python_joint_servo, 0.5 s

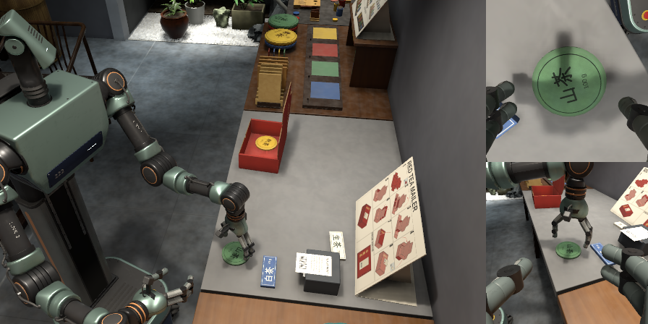R joints 28 16 78 88 -96 8, 566 -136 1027, 4 95 -31, 99 0 12, 69, tips 0 -44 146, 12 42 147, -12 42 146. L joints 35 -10 67 -8 -102 -17, 595 152 861, -1 0 -100, -93 36 1, 104, tips 0 62 146, 12 -60 147, -12 -60 147. Torso joints 750. Base. Camera 1054 -637 2054, -36 65 -67, 88 47 -1
right.servo_j([0.492, 0.280, 1.358, 1.528, -1.677, 0.138])
right.gripper.move(0.069)
right.move_thumb(0.000, -0.044, 0.146)
right.move_index(0.012, 0.042, 0.147)
right.move_middle(-0.012, 0.042, 0.146)
left.servo_j([0.617, -0.173, 1.165, -0.143, -1.787, -0.296])
left.gripper.move(0.104)
left.move_thumb(0.000, 0.062, 0.146)
left.move_index(0.012, -0.060, 0.147)
left.move_middle(-0.012, -0.060, 0.147)
torso.move(0.750)
base.move(0.000, 0.000, 0.000)

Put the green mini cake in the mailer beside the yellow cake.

right.servo_j([0.495, 0.282, 1.349, 1.530, -1.678, 0.134])
right.move_middle(-0.012, 0.043, 0.146)
left.servo_j([0.621, -0.174, 1.158, -0.144, -1.784, -0.294])
left.move_thumb(0.000, 0.061, 0.145)
left.move_index(0.012, -0.060, 0.146)
left.move_middle(-0.012, -0.060, 0.146)
base.move(-0.001, 0.001, -0.001)
